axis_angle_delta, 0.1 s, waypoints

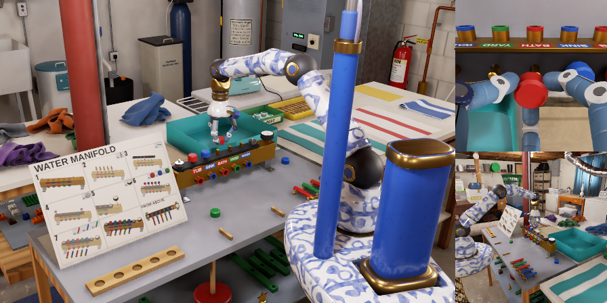R 564 277 182, -1 0 -100, 10 100 0, 27, tips 0 -21 146, 19 11 146, -19 10 146. Base. Camera -983 645 856, 88 -23 -41, -24 -97 2

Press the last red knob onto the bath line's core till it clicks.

position: 0.0 0.6 -0.4; rotation: 0.81 -0.58 0.08 0.3; gripper: 1.2; thumb: 0.0 2.0 -1.1; index: -2.6 -1.5 -1.7; middle: 2.6 -1.5 -1.6
base: 0.0 0.0 0.0
